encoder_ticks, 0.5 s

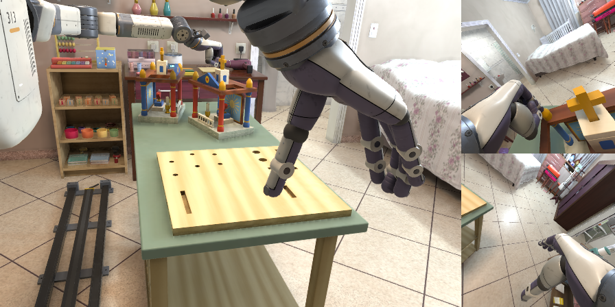R joints 5 110 -3 116 -89 51 -149, 478 -425 286, 1 1 -100, 100 0 1, 96, tips 15 -12 123, 21 106 124, 4 106 125, -13 107 122, -28 104 102. L joints 71 75 -73 65 61 -31 37, 636 682 211, 37 10 -92, -79 -49 -37, 0, tips 21 -44 80, 17 -49 125, 6 -43 74, -10 -40 66, -22 -39 59. Torso joints 672. Base. Camera 294 -704 439, 26 89 -38, 96 -26 5
2104,3300,2019,3368,1036,2623,353,96,15,-12,123,21,106,124,4,106,125,-13,107,122,-28,104,102,2859,2906,1212,2786,2747,1691,2469,0,21,-44,80,17,-49,125,6,-43,74,-10,-40,66,-22,-39,59,672,0,0,2048

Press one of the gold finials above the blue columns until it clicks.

2107,3302,2021,3366,1041,2627,350,96,15,-12,123,21,106,124,4,106,125,-13,107,122,-28,104,102,2929,2908,1165,2789,2778,1638,2433,0,22,-44,80,18,-44,123,6,-43,74,-10,-40,66,-22,-39,59,670,0,0,2048
